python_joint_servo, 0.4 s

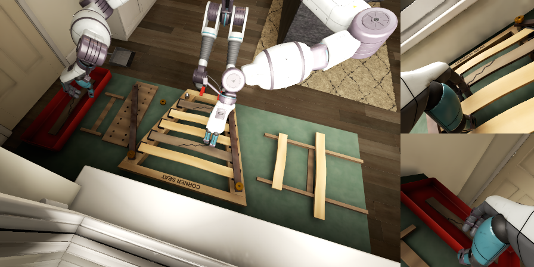R joints 71 57 -37 105 27 -114 101, 706 -515 100, 2 -5 -100, 16 -99 5, 39, tips 21 29 153, 33 88 155, 9 88 155. L joints 120 41 -107 111 41 -62 84, 755 78 58, 3 -2 -100, -100 6 -3, 36, tips 21 -30 153, 34 -87 154, 8 -86 155. Torso joints 371. Base. Camera 1155 87 789, -47 -7 -88, -21 98 3
right.servo_j([1.237, 0.999, -0.651, 1.831, 0.469, -1.994, 1.763])
right.gripper.move(0.039)
right.move_thumb(0.021, 0.029, 0.153)
right.move_index(0.033, 0.088, 0.155)
right.move_middle(0.009, 0.088, 0.155)
left.servo_j([2.090, 0.713, -1.874, 1.935, 0.720, -1.089, 1.475])
left.gripper.move(0.036)
left.move_thumb(0.021, -0.030, 0.153)
left.move_index(0.034, -0.087, 0.154)
left.move_middle(0.008, -0.086, 0.155)
torso.move(0.371)
base.move(0.000, 0.000, 0.000)

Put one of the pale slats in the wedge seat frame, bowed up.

right.servo_j([1.250, 0.957, -0.719, 2.009, 0.474, -2.003, 1.699])
right.gripper.move(0.040)
right.move_thumb(0.021, 0.028, 0.153)
left.servo_j([2.137, 0.747, -1.848, 1.968, 0.788, -1.190, 1.532])
left.gripper.move(0.043)
left.move_thumb(0.022, -0.027, 0.153)
left.move_index(0.034, -0.090, 0.154)
left.move_middle(0.008, -0.090, 0.155)
